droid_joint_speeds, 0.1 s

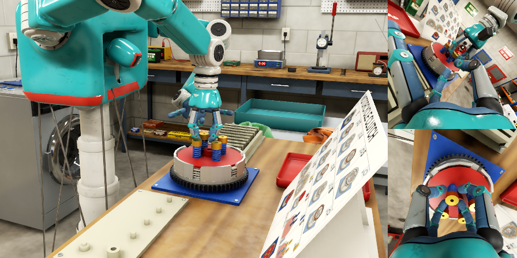R joints 98 50 -107 106 -81 60 -83, 432 -183 960, 0 -1 -100, 89 -46 0, 33, tips 0 -23 123, 23 0 123, 0 23 123, -24 0 123. L joints 84 25 -127 113 -55 -72 -39, 388 -43 979, 52 -85 1, 0 2 100, 12, tips 0 13 123, 96 0 109, 0 -13 123, -93 0 111. Torso joints 507. Base. Camera 657 -1074 1242, -26 92 -28, 96 28 2

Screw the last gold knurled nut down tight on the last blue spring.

[0.05, -0.04, -0.06, -0.02, 0.03, -0.05, -2.01, 0.74, 0.000, 0.000, 0.000, 0.000, 0.000, 0.000, 0.000, 0.000, 0.000, 0.000, 0.000, 0.000, 0.00, 0.01, -0.01, -0.01, -0.02, 0.00, 0.02, 0.90, 0.000, 0.000, 0.000, 0.000, 0.000, 0.000, 0.000, 0.000, 0.000, 0.000, 0.000, 0.000, -0.001, 0.000, 0.000, 0.00]
